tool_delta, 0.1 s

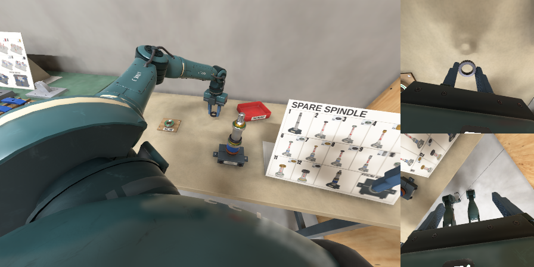R 365 235 57, 0 100 0, 69 0 -72, 110. L 75 449 590, -1 100 0, 88 0 -47, 38. Base. Head 46 46. Camera 509, 0 72 69, 100 0 0

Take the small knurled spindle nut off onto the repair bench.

R500500500 L501500533500500508462 B500500500
